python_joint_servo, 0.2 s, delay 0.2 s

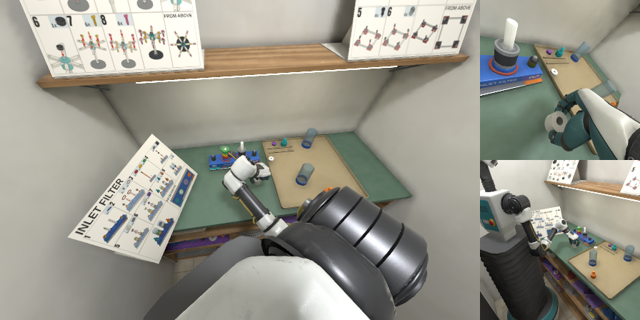R joints -3 9 105 -28 -99 83, 339 -384 60, 0 0 -100, 4 -100 0, 34, tips 16 21 124, 23 69 125, 7 70 125, -10 41 61, -21 40 55. Torso joints 442. Base. Head -38 50. Camera 51 -51 720, 51 -39 -77, -62 -79 0
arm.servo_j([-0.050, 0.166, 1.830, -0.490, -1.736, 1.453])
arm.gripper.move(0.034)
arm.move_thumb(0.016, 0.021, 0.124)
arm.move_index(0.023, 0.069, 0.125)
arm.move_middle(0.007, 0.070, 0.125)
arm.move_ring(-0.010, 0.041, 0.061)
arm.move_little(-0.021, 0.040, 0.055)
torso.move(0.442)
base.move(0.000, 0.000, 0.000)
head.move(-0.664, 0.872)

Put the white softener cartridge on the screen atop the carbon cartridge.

arm.servo_j([0.213, 0.213, 1.764, -0.464, -1.890, 1.327])
arm.gripper.move(0.019)
arm.move_thumb(0.016, 0.028, 0.123)
arm.move_index(0.023, 0.065, 0.124)
arm.move_middle(0.006, 0.066, 0.124)
arm.move_ring(-0.010, 0.041, 0.057)
arm.move_little(-0.021, 0.040, 0.053)
